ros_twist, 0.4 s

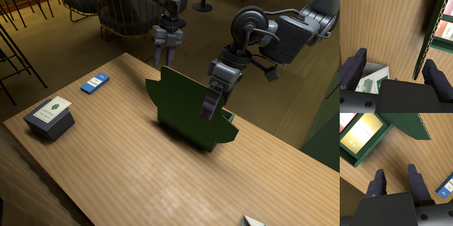R 271 -158 220, 28 0 -96, 78 -58 23, 38. L 399 109 277, 29 -1 -96, -96 3 -29, 94. Base. Camera 775 205 678, -55 -34 -77, -57 82 5

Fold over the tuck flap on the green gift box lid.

right_twist: {linear: {x: 0.068, y: -0.031, z: 0.031}, angular: {x: -0.18, y: 0.25, z: 0.61}}
right_gripper: {position: 0.038}
left_twist: {linear: {x: 0.004, y: -0.119, z: -0.052}, angular: {x: 0.01, y: 0.25, z: 0.00}}
left_gripper: {position: 0.094}
cmd_vel: {linear: {x: 0.000, y: 0.000}, angular: {z: 0.000}}
